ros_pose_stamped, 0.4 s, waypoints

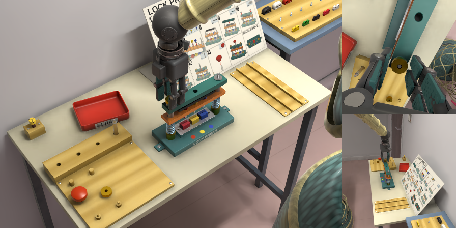R 694 -95 181, -1 0 -100, -100 -9 1, 37. Base. Camera -97 509 1117, 56 -43 -71, -61 -80 0
pose: {position: {x: 0.6939, y: -0.0947, z: 0.1808}, orientation: {x: 0.738, y: -0.675, z: -0.003, w: 0.001}}
gripper: {position: 0.0367}
base: {forward: 0.0000, left: 0.0000, turn_left: 0.000}

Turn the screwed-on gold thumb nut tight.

pose: {position: {x: 0.6938, y: -0.0954, z: 0.1798}, orientation: {x: 0.922, y: -0.387, z: -0.002, w: 0.003}}
